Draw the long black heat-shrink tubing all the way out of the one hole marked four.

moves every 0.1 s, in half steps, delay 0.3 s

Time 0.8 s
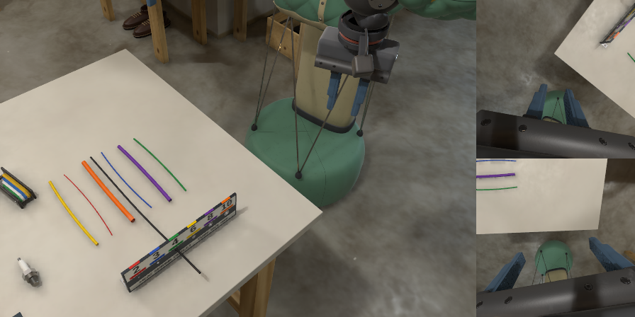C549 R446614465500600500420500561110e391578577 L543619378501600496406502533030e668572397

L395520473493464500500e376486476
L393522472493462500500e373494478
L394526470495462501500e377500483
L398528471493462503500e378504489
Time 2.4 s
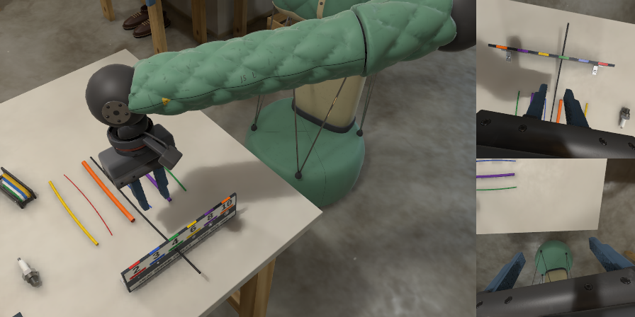C549 R445614466500600500421500561110e391577577 L467653354512598487423501436030e583577392

hold
L502498501
hold
hold
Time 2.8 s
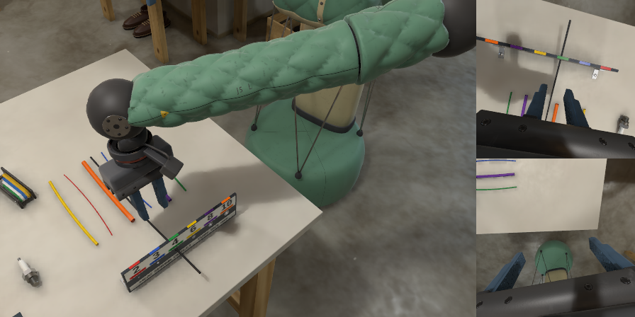C549 R446614466500600500421500561110e391577578 L467656353512598487425500433030e583578392

L504496500
L507494500
hold
hold
L503496502
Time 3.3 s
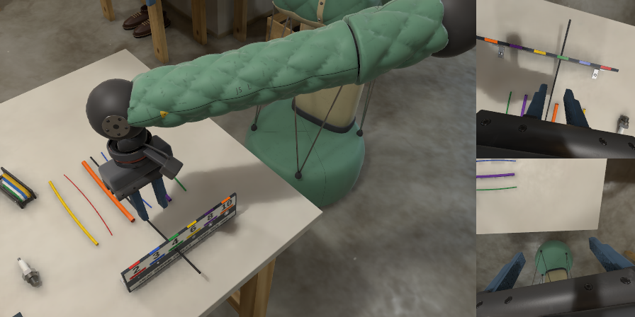C549 R446614466500600500421500561110e391577577 L467656353512598487425500433030e583578392

hold
L502498501
L503512499
L504532498
L506552494
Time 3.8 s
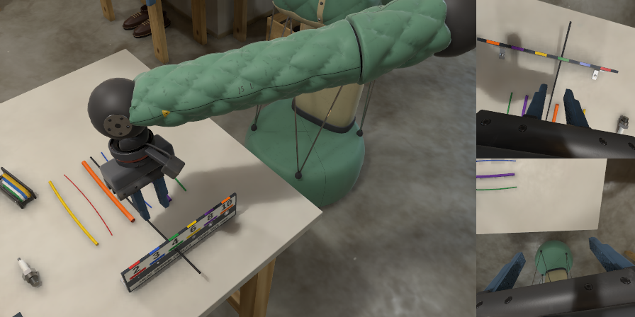C549 R446614466500600500421500561110e391577577 L468655353512598487425500433030e583578391

L507562493
L509560494e474540500
L508550495500500500490
L505532499
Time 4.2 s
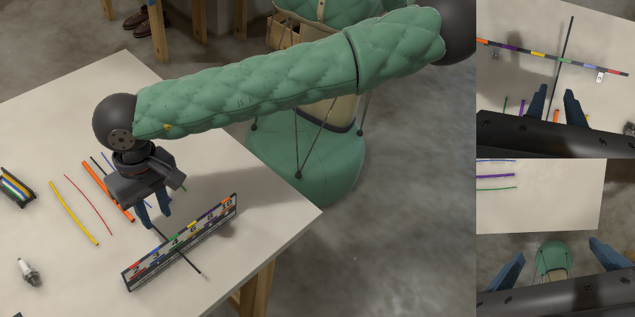C549 R446614466500600500421500561110e391577577 L468665352512598487425500433030e583583391

L505522499
hold
L503502499
L502496501500500500480
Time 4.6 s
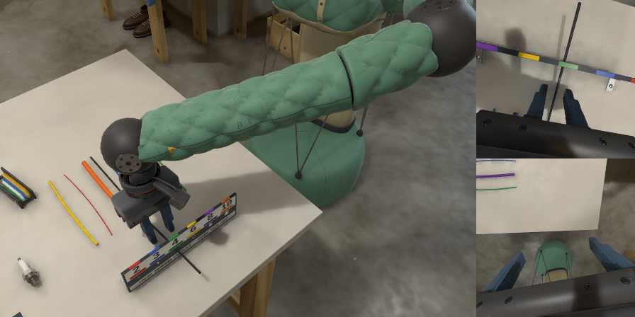C549 R446614466500600500421500561110e391578577 L469674351512598487425500433020e582587390

hold
hold
hold
hold
